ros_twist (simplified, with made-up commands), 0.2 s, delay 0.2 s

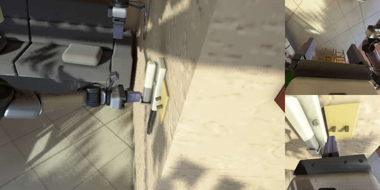R 713 -214 1267, 99 15 -4, 16 -98 9, 0. L 621 22 1432, 0 0 -100, 0 -100 0, 94. Camera 654 -859 1773, 10 79 -61, 99 -3 12

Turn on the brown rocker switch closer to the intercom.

right_twist: {linear: {x: 0.005, y: 0.006, z: -0.007}, angular: {x: 0.04, y: -0.01, z: -0.09}}
right_gripper: {position: 0.000}
left_twist: {linear: {x: 0.000, y: 0.000, z: 0.000}, angular: {x: 0.00, y: 0.00, z: 0.00}}
left_gripper: {position: 0.094}
